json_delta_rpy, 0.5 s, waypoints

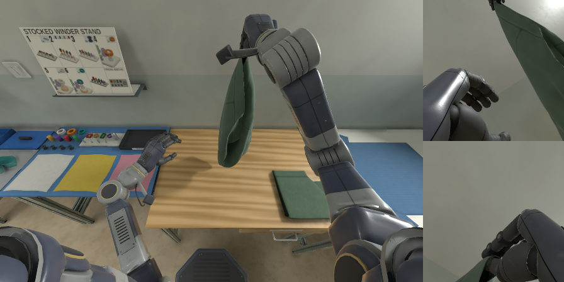R 605 -96 811, 74 6 -67, 67 5 74, 0, tips 14 39 125, 22 49 125, 6 48 126, -12 47 122, -28 49 110. L 470 137 515, 69 -50 -53, -43 30 -85, 45, tips 15 -17 124, 21 -77 125, 4 -77 125, -12 -77 122, -28 -79 109. Base. Head 0 49. Camera 112 0 966, 66 0 -75, 0 -100 0

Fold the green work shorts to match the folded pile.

{"right": {"position": {"x": -0.4, "y": 0.0, "z": 0.6}, "grip": 0.01, "thumb": {"thumb_x": 5.0, "thumb_y": 36.4, "thumb_z": -19.4}, "index": {"index_x": -3.1, "index_y": -19.5, "index_z": -9.6}, "middle": {"middle_x": -1.1, "middle_y": -11.0, "middle_z": -6.8}, "ring": {"ring_x": 0.0, "ring_y": 0.5, "ring_z": 0.0}}, "left": {"position": {"x": -0.2, "y": 0.2, "z": 0.0}, "thumb": {"thumb_x": -0.1, "thumb_y": -0.1, "thumb_z": 0.0}, "index": {"index_x": -0.1, "index_y": -0.1, "index_z": 0.3}, "middle": {"middle_x": -0.1, "middle_y": 0.5, "middle_z": 0.2}, "ring": {"ring_x": 0.1, "ring_y": 0.1, "ring_z": -0.3}}, "head": {"pan": -0.1, "tilt": 0.0}}
